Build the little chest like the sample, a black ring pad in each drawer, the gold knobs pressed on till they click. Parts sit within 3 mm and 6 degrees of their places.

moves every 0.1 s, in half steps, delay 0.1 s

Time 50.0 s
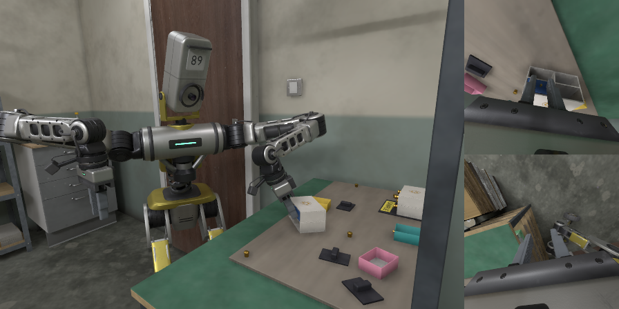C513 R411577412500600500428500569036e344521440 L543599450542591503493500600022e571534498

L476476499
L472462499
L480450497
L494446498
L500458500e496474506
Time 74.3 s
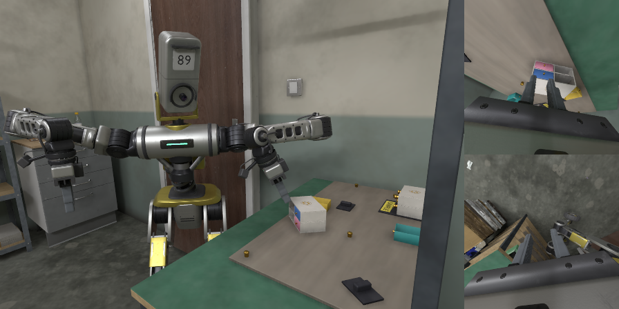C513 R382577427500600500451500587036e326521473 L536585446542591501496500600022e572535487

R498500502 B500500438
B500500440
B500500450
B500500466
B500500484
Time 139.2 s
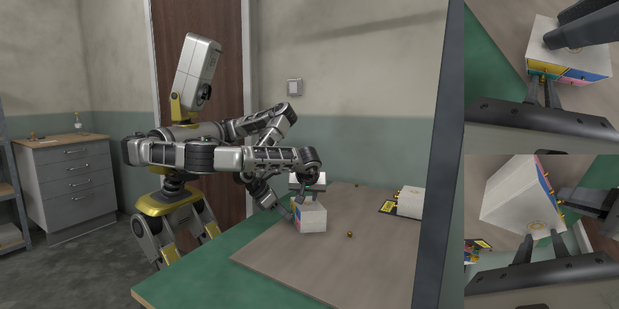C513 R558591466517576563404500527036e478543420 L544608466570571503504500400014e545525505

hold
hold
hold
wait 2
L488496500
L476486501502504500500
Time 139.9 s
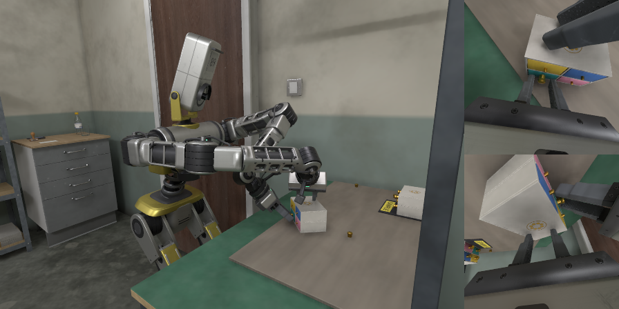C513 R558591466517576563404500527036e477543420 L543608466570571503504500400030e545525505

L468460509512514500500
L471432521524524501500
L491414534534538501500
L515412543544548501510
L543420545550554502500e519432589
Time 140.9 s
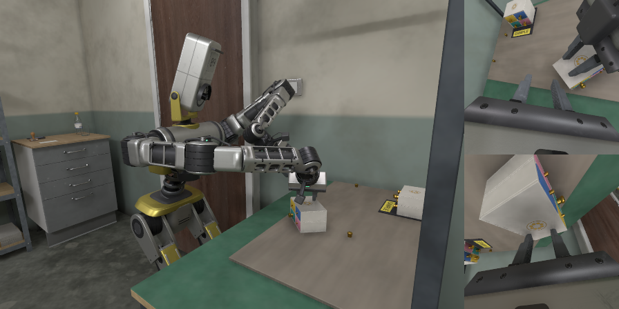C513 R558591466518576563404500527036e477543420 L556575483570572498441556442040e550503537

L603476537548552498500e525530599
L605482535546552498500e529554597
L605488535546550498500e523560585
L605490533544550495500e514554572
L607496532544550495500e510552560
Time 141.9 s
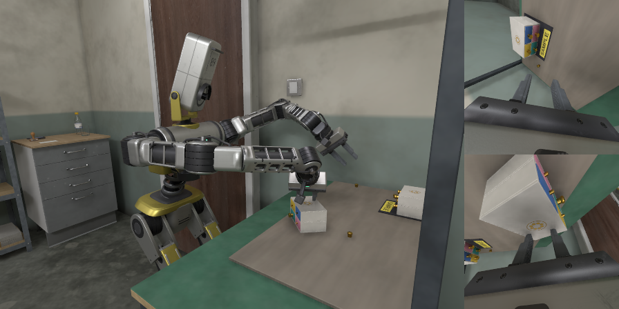C513 R558591467518576563404500527036e477543420 L612570502570571493444561557040e558523575

L607526520542548495500e510524490
L606532515542548493500e511516480
L602540511540548493500e513514470
L598548507540546493500e517528463
L592558503538544493500
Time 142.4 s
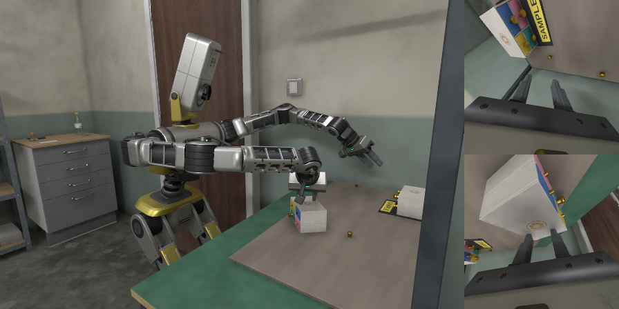C513 R558591467518576563404500527036e477543420 L640578508570571490480533592040e560528572

L582566497536542493500
L568570490532538493500
L554572486528532495500
L537558485520522497500
L523540485512514498500
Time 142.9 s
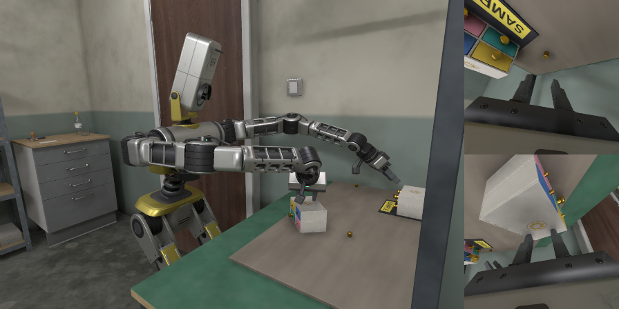C513 R558591467518576563404500527036e477543420 L658594508570571489513503599040e564538558

L510522488
L504510494502504500500
L500504496500502500500
hold
hold
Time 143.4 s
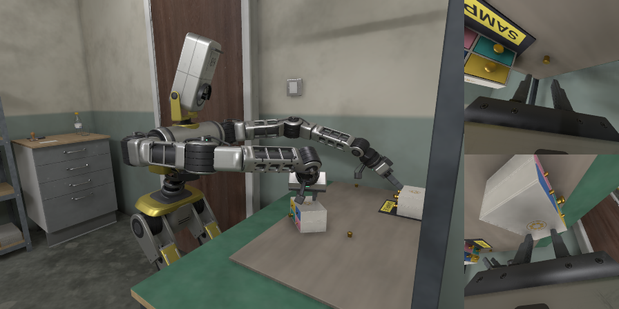C513 R558591467518576563404500527036e477543420 L660598506570571487518500598040e565542554

hold
hold
R498528500
hold
L504506498
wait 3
L500514500
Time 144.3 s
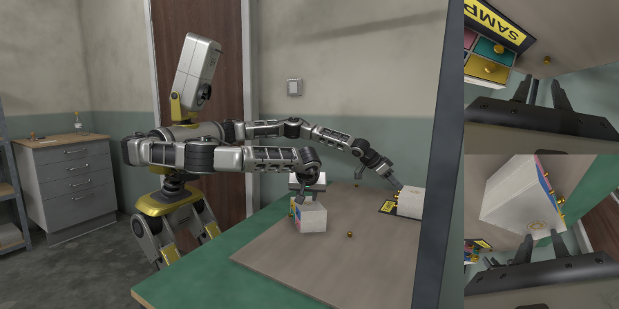C513 R558591467518575563404500527036e477543420 L660598506570571487518500598040e565542553

L500528502
L502540502
L502544500
L502540500
L502528500
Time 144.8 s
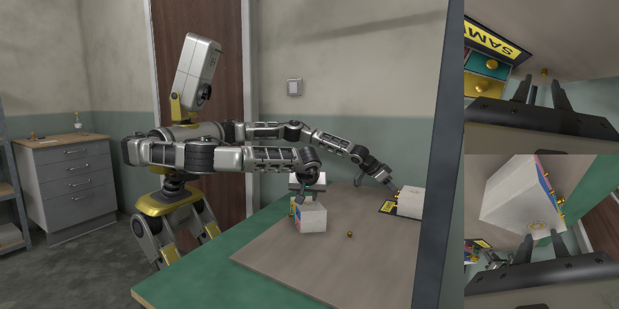C513 R558591467518575563404500527036e477543420 L660606506570571487518500598040e565545552

L500514498
hold
L502504500
hold
L502504500500500500460
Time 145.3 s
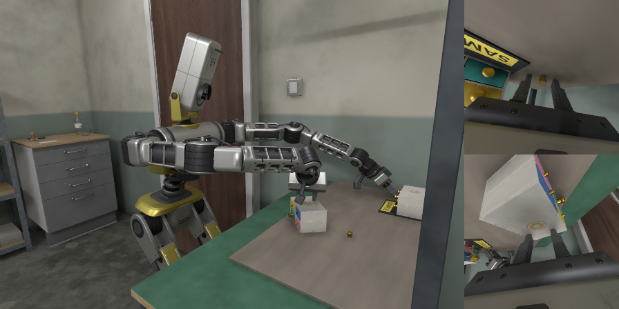C513 R558591467518575563404500527036e477543420 L660608507570571488518500598040e565547552

hold
hold
hold
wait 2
L502490498
L498472500498496502500
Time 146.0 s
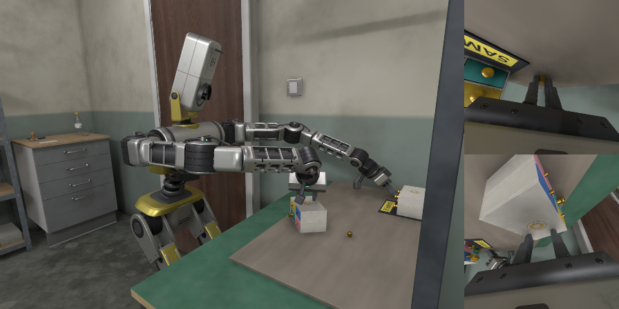C513 R558591467518575563404500527036e477543420 L660608507570571487518500598014e565547552

L480450503488486504500e497454534
L458434509476474505500e494442560
L434432508468462507500
L420440501462456507500
L410450493460454507500
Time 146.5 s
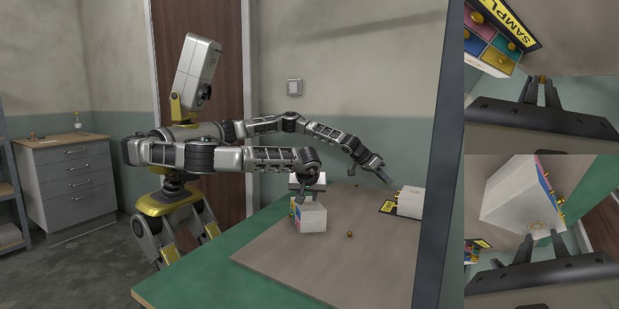C513 R558591467518575563404500527036e477543420 L649593508570571489496519598014e564537563

L404458489460454509500
L401464483458452507500
L401470479458452507500
L399476477458452507500
L399480475458452507500e498488500
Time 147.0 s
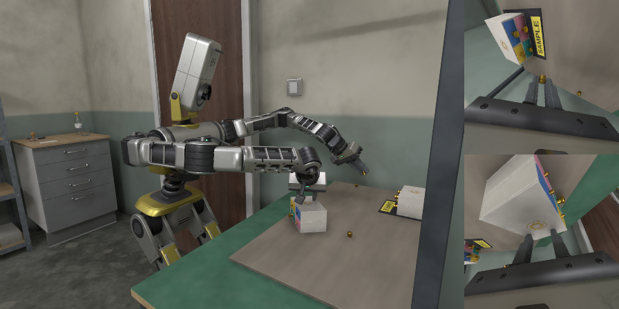C513 R558591467518575563404500527036e477543420 L622582504571570492456552573014e560533575

L399484471458454507500
L397486469460454507500
L397490469458452507500
L397494467458452505500
L397498465458452505500e510486440
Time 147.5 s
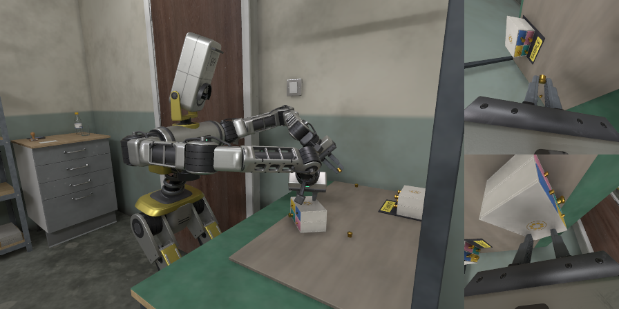C513 R558591467518575563404500527036e477543420 L595577497571571494432570523014e561530572

L397500463458450505500
L399500461456450505500
L399504459454450504500e503488410
L401508457454448504500e491466400
L401512455452446502500e478450389
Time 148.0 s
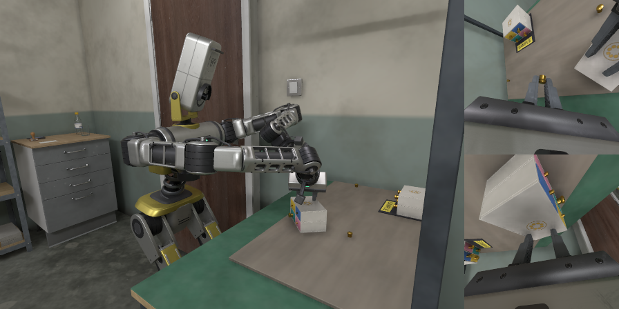C513 R558591467518575563404500527036e477543420 L567576487571571497433565463014e563527553

L403516455450444502500e460440385
L408522453448442502500e446440384
L416530449446440502500e438454388
L426540446444438500500e433472394
L452550446444440500500e447504412
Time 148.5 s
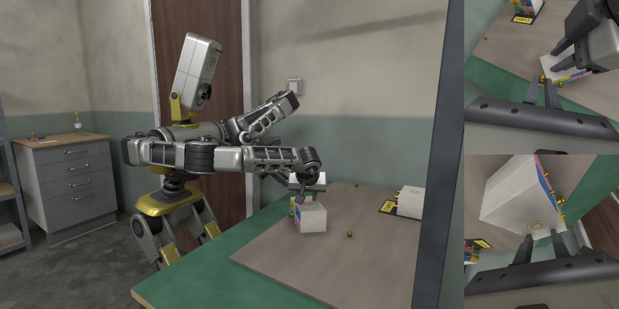C513 R558591467518575563404500527036e477543420 L542582474571571501468534412014e551513522

L476558451448446500500
L495550464462460501500
L505534476476476499500
L508518490488488500500
hold
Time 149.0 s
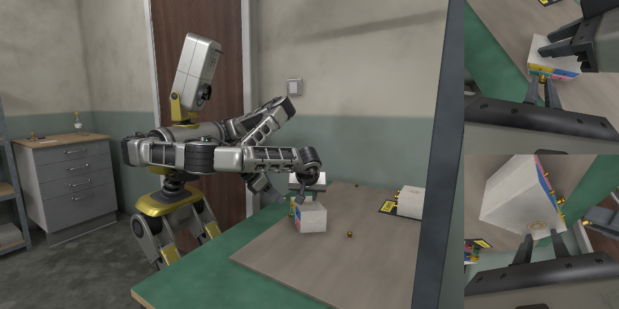C513 R558591467518575563404500527036e477543420 L537593464571571503504501400014e544519507

hold
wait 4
L502502498
L502504498
L504510500
L508516504
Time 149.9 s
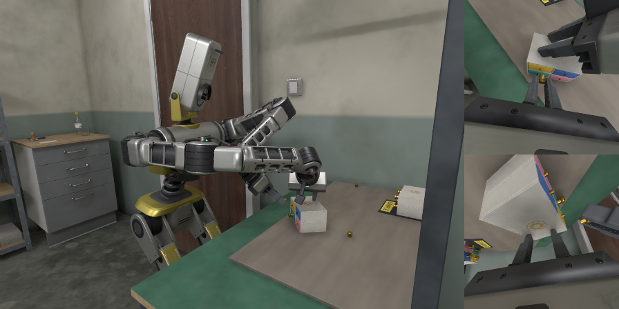C513 R558591467518575563404500527036e477543420 L538594464571571503505500400014e544520507

L514524506
L516526507
L516522505
L514514500
L510508500
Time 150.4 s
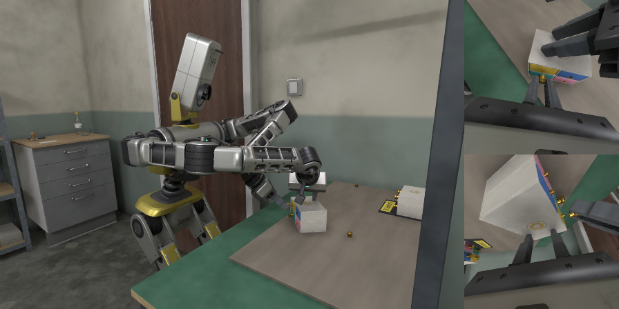C513 R558591467518575563404500527036e477543420 L541599466571571503505500400014e546523507

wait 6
L502500498
hold
hold
hold
L502502500502502500500
hold
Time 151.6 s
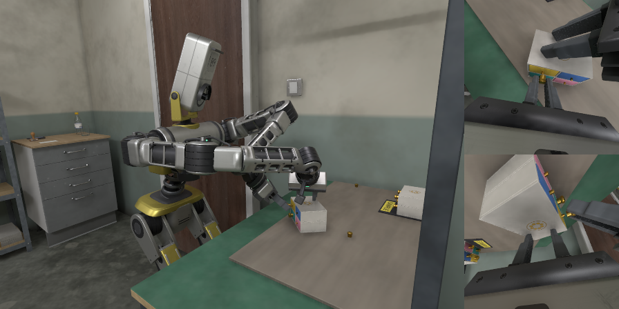C513 R558591467518575563404500527036e477543420 L541599466571571503505500400014e546523508

L504502500
L506500500
L506500500
L506502498
L506502498
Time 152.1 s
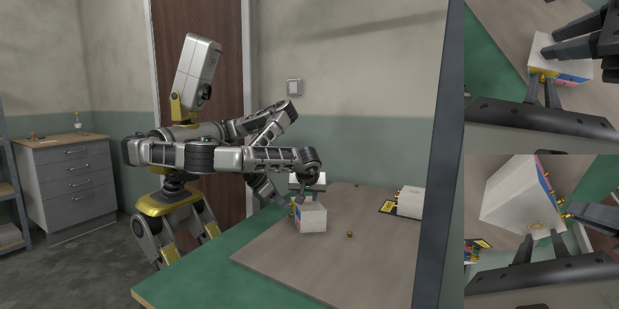C513 R558591467518575563404500527036e477543420 L542599466571571503504501400014e547523508

L506502498
L506502500
L508502500
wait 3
L506500500
L504498498
hold
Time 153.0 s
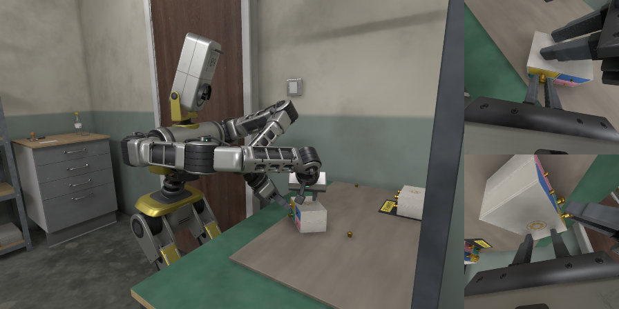C513 R558591467518575563404500527036e477543420 L542599466570571503504501400014e547523509

L504502496
hold
L504504498
L504506498
hold
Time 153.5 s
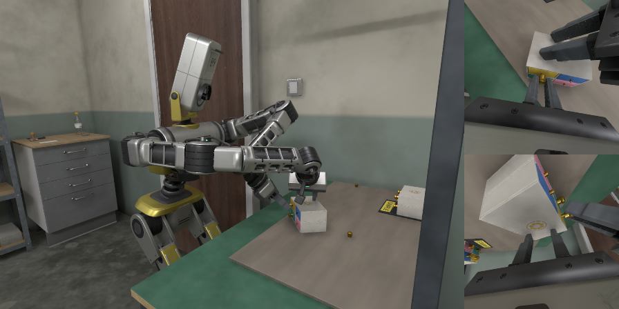C513 R558591467518575563404500527036e477543420 L542599466571571503504501400014e547523508

L504506500
L504504502
L504504504
L504502504
L502500502
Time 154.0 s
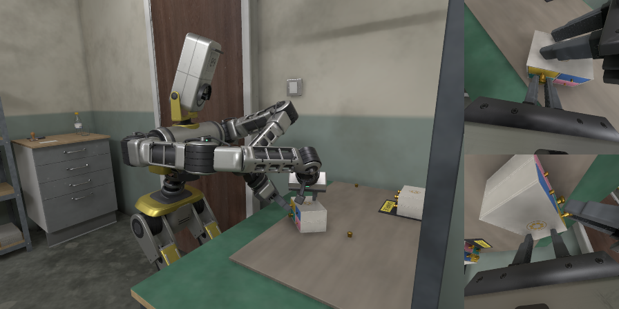C513 R558591467518575563404500527036e477543420 L543600466571571503504501400014e547523508

L502498500
L502498500
L502498498
L502498498
L502498496e496492498
